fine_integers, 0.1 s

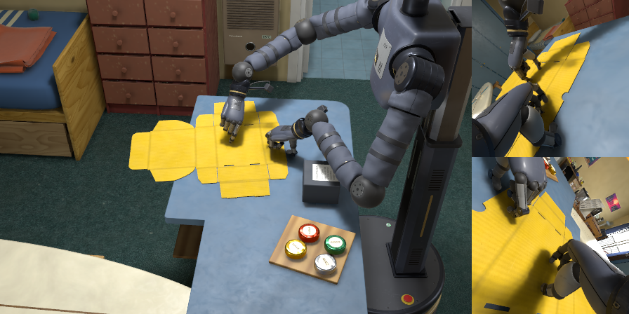R 576 -66 17, 24 1 -97, 5 100 2, 30, tips 10 14 124, 14 74 126, 7 44 66, -10 40 59, -21 40 53. L 410 3 1, 11 -6 -99, -86 49 -13, 29, tips 16 -16 107, 16 -77 107, 6 -43 75, -10 -40 66, -22 -39 59. Base. Camera 510 1544 1236, 3 -77 -63, -100 -2 -2
57568,-6562,1706,813,29022,229,3004,953,1375,12423,1379,7396,12552,651,4362,6624,-976,4015,5920,-2130,3999,5344,40975,285,123,-15395,26588,-1699,2867,1583,-1647,10671,1609,-7681,10720,615,-4347,7471,-1002,-4000,6633,-2165,-3893,5936,0,0,0

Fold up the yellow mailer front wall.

56982,-6851,-961,706,29328,52,4690,1453,375,12523,1479,8996,12652,661,4357,6602,-976,4215,5820,-2130,4099,5344,42602,447,16,-15425,26620,-1677,2847,1564,-1622,10647,1604,-7694,10724,614,-4346,7405,-1009,-4005,6641,-2143,-3893,5919,-10,0,5
